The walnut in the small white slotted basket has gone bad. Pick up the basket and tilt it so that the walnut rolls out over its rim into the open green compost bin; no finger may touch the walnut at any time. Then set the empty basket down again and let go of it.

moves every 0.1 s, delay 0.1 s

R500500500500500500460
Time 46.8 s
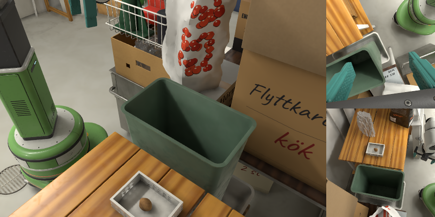C542 R444581432493599493442502581094e374545465

R502500497499498500460
R504500492499496500460
R509500484498492500500
R513501476496488500460
R517502469495484500460
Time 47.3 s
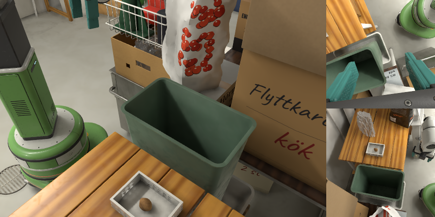C542 R449581424494599488431505572069e377546460

R519503465495482501460
R520504463494481501460
R521506463493481500466
R521508464494481500500
R520510465494481500500
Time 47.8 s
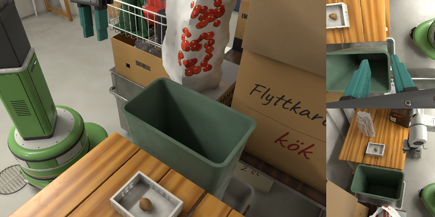C542 R459584407499598478412510547028e386550450

R520512465494481500500
R520513465493481500500
R520515466493481500500
R519517467494481500500
R519520468494481500500
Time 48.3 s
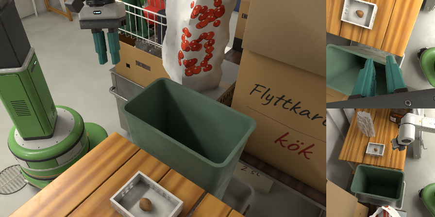C542 R470593387509595469401512509021e393558442

R518522470494481500500
R517523471494481500500
R517524472494481500500
R516526473493481500500
R516528475493481500500
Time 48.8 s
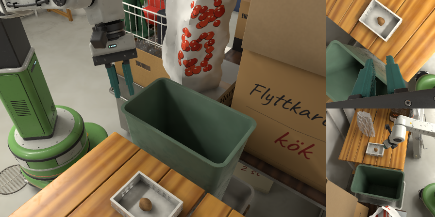C542 R479604373519591464403511477021e399569436

R515530476494481500500
R514531478494481500500
R512532479494481500500
R512533481494481500500
R512534483494481500500
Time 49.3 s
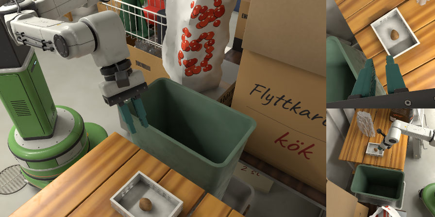C542 R486621362531588464418506444021e403583432

R511535484494481500500
R510535485494483500500
R509534487495485500500
R507529490497490499500
R505522493
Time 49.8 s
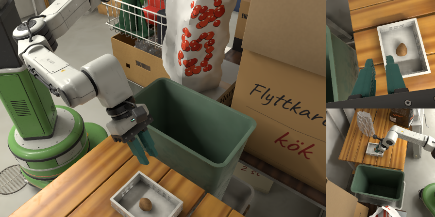C542 R491639354541585467437500422021e408597431

R502513496499499500500
R500505498
hold
hold
R500501500
R499506500
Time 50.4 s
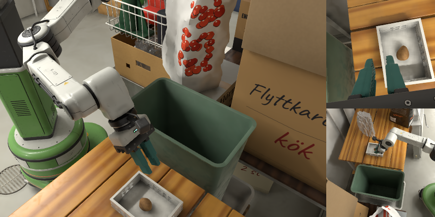C542 R492643353542585467438500422021e409599431

R498513500
R499523499500501500500
R500529498
R502528498
R502522498
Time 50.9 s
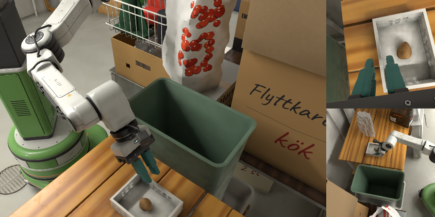C542 R491654352541585466437500422021e410605432

R503517498
R502513498
R501507499
R500503500
hold
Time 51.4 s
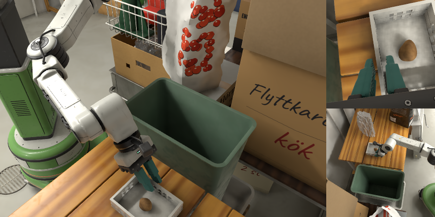C542 R492660352541585466437500422021e412608432

hold
hold
R499499500500500500478
hold
hold
R500500500
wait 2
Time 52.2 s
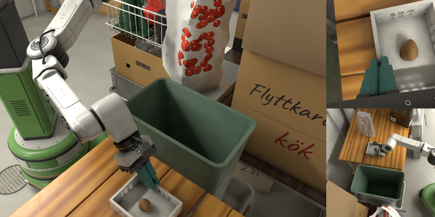C542 R492660352541585466437500422005e412608432

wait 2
R500496500
R500489500
R501477501502500499500
R501466503505500498500
R502460506508500497500
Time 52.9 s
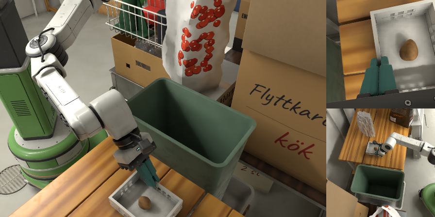C542 R492654352542585468437502422005e412604431

R503462508512500497500
R504469509512500497500
R504477508508500497500
R502486506504500498500
R501493503
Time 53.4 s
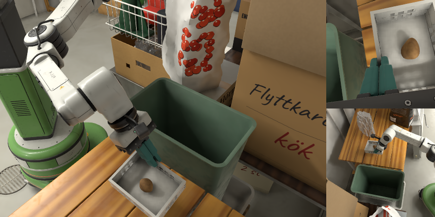C542 R494638356547587483437519424005e415597429

hold
hold
hold
R502494504502500499500
R504488511505501499500
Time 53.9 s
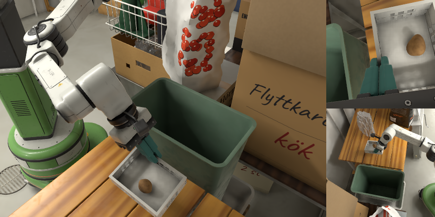C542 R494637357547587484438520424005e415597429

R507480522509501497500
R511474534512501496500
R514472543514501495500
R516472548515502495500
R517473551515502495500
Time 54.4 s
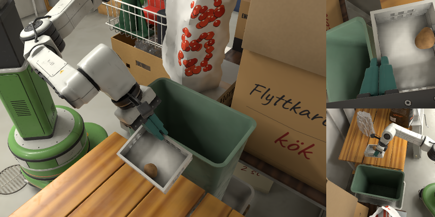C542 R500625373552585500438538432005e412594430

R517475553515502495500
R517479555516502494500
R518481555517502494500
R518483555518502493500e498519503
R517485553518502493500
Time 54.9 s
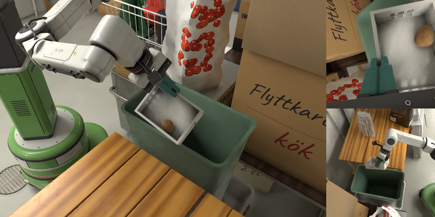C542 R510613404562575523441564451005e409599431

R515488548518503492500
R513490542519503492500
R510492534519503492500
R508494525518503492500
R504496515518502491500
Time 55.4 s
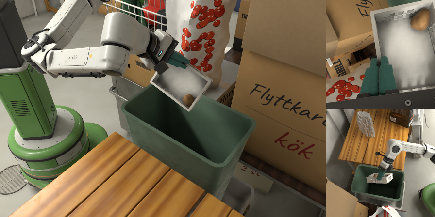C542 R516608424573555541449583479005e408612435

R501498506518502491500
R497500497518503491500
R495502490518503491500
R493503485517502491500
R493504485517501491500
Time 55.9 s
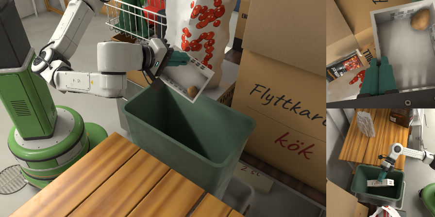C542 R515608423581529551462592508005e409627440

R492503485517501491500
R492503485518502491500
R492503485518501491500
R492505485517500491500
R493505486516500491500
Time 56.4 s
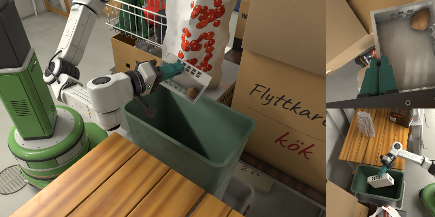C542 R510610414584495554479589541005e414639446

R494505488514501492500
R495504491511501494500
R497502494507500496500
R499501497504500498500
hold
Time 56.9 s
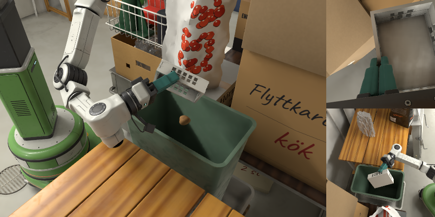C542 R508612409583478551487582555005e417644449

hold
hold
hold
hold
hold
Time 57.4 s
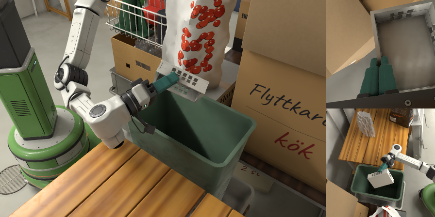C542 R508612409583478551488582556005e417644449

hold
hold
R500498501498500501500
R501497501495499502500
R501495501492499504500
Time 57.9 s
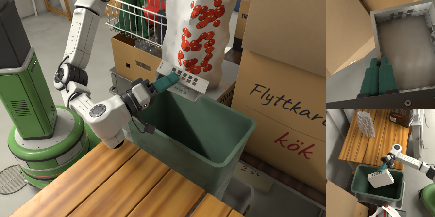C542 R508612410584480551487583554005e416643448

R501494500489499506500
R500493498485498508500
R500493495484498509500
R499493491483498508500
R498494488483498508500
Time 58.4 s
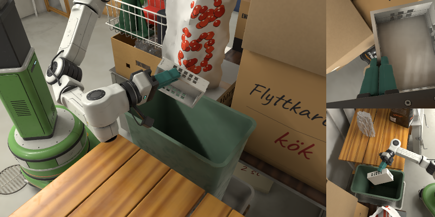C542 R509609408583504556474591532005e414629440

R497495485483499508500
R496495483483499508500
R495496480483498508500
R495497478483498508500
R494499477483499508500
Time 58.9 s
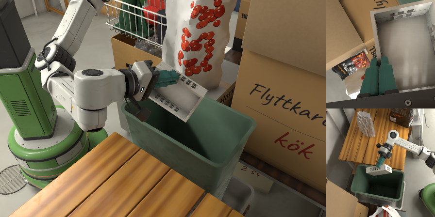C542 R506607398578536552458591498005e416612432

R494501475483499508500
R493503474483498508500
R492504473483498507500
R492505473482499507500
R492508472482499507500
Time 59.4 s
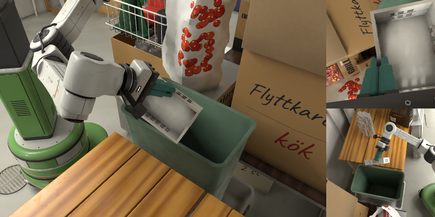C542 R503608385570559540448581472005e419597428

R492510472482498507500
R491512472482498507500
R492515473482499507500
R492518473482499507500
R492522474482499507500
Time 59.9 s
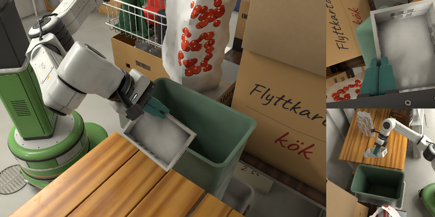C542 R498617369559579517439558445005e421590427

R492525475482498507500
R492528477482498507500
R493529479482499506500
R493531481482499506500
R493533483482499506500
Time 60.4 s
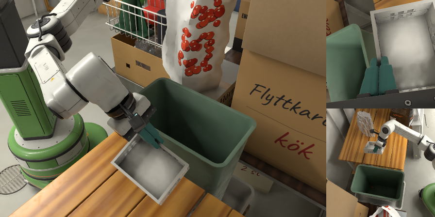C542 R494632357549587491436529429005e417593428

R495535487482498506500
R495534490483498505500
R497535493486499504500
R498535495489499503500
R499530498494499502500
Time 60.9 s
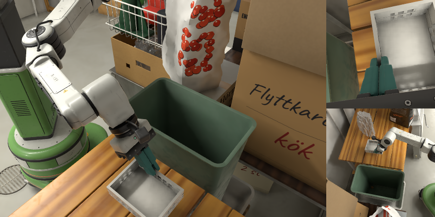C542 R493651352542585468437502422005e412602431

R499525499
R499519500
R500514501
R500507500499501500500
R500502500
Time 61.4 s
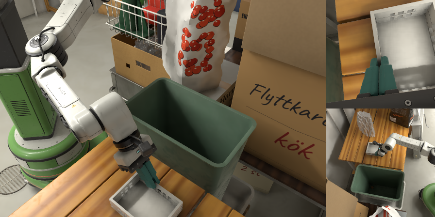C542 R492660352541584466437500423005e412607432

R499500500500500500500
hold
R500500500
R500500500500500500540
R500499500500500500540
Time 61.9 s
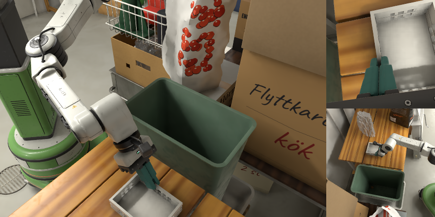C542 R492660352541585466437500423005e412607432

R500499500500500500540
R500498500500500500540
R500498500500500500540
R500498500500500500540
R500495500500500500540
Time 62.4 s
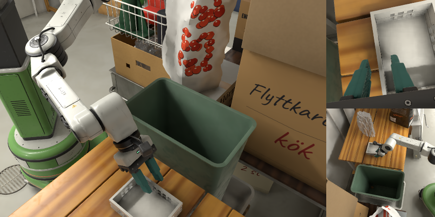C542 R492659352541585466437500423048e412606432

R500489501500500500540
R500481502500500500540
R499473503500500500533
R498464507
R496456512
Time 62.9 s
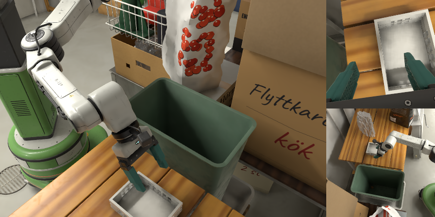C542 R492646354541585466437500423093e409600431

R495454517
R493458520
R494468520
R495479516
R497488510
